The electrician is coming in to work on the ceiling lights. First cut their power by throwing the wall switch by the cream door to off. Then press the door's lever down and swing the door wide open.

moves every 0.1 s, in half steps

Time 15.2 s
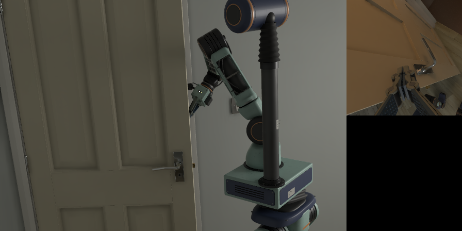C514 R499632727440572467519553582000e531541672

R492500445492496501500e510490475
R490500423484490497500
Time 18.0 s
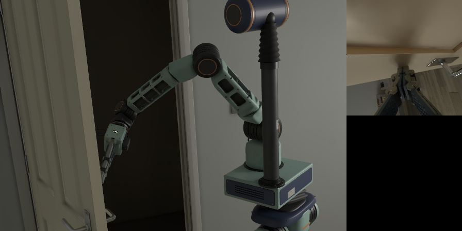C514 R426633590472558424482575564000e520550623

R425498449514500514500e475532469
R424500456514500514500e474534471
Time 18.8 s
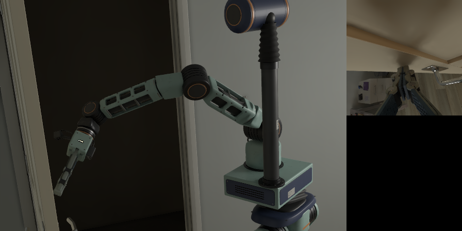C514 R397633572463566435469557576000e509566613

R455500483509500512500
R458498484509502512500
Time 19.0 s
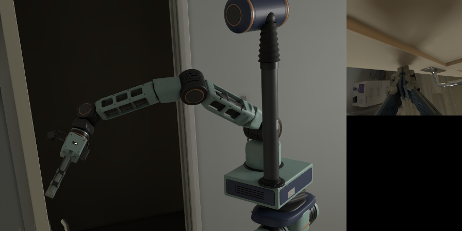C514 R392633570460567437466553578000e506569612

R462500484508502510500
R477500489505500507500
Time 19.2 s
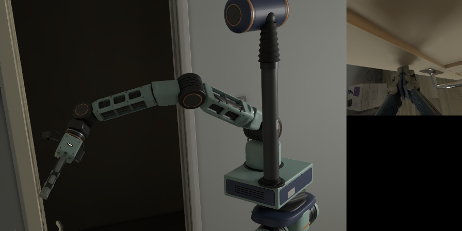C514 R388633568458568440465549580000e505572611

hold
hold
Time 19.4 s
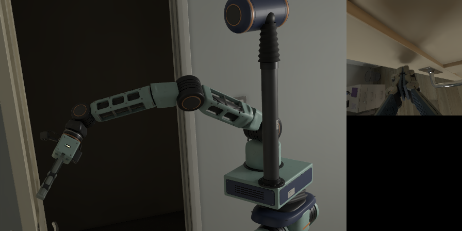C514 R387633567457568440464548580000e504573611

hold
hold
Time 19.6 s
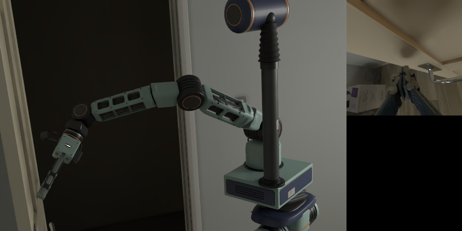C514 R387633568457567440464548580000e504573611

hold
R514492503503500503500
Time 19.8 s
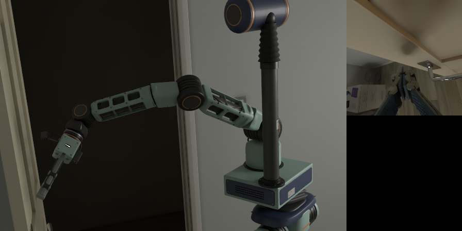C514 R387633568457567440464548580000e504573611

R530484506507500506540e537466480
R548476508507500506540
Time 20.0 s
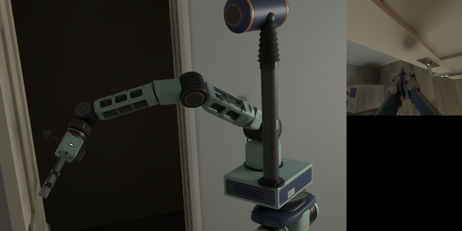C514 R390631568455568442463545581000e508569610

R560476512506500504540
R566478516503500503540
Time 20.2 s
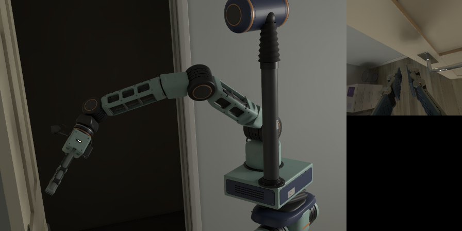C514 R396628569454568443462543582022e515563608

R564482517503500501540
R548488514502500499540
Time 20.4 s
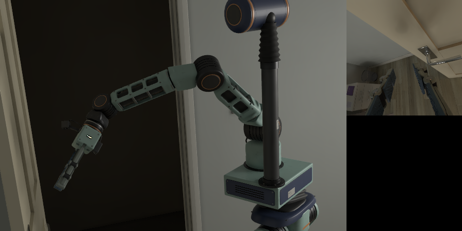C514 R403626571453568443462542582050e521556609

R531492510501500497540
R517496504
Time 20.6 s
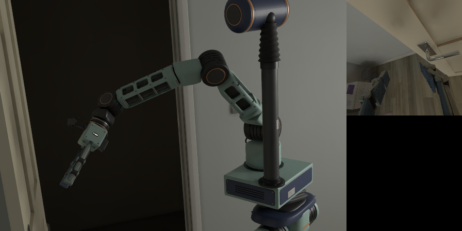C514 R407625572453568444462542582079e525553610

hold
R500500500500500500500
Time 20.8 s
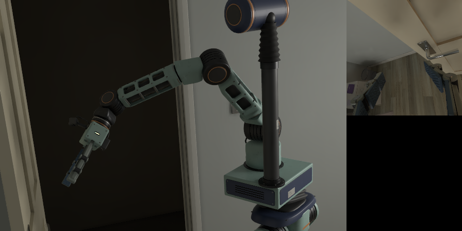C514 R408625572453568444462542582090e525553610

hold
hold
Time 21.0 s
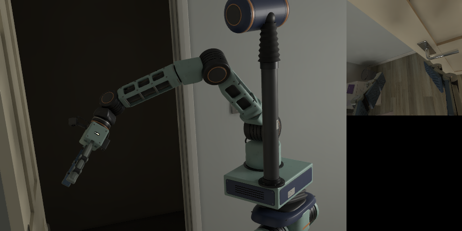C514 R408625572453568444462542582090e525553610

hold
hold
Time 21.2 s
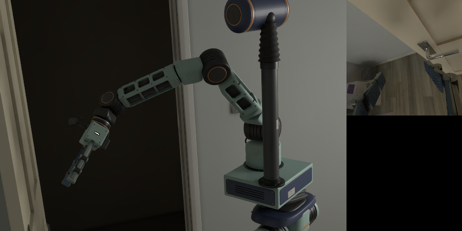C514 R408625572453568444462542582090e525553610

hold
hold
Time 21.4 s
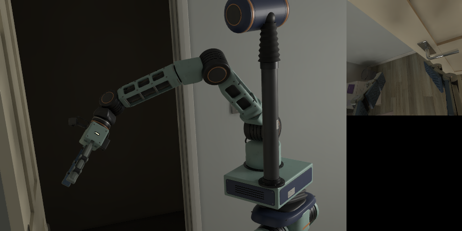C514 R408625572453568444462542582090e525553610

done
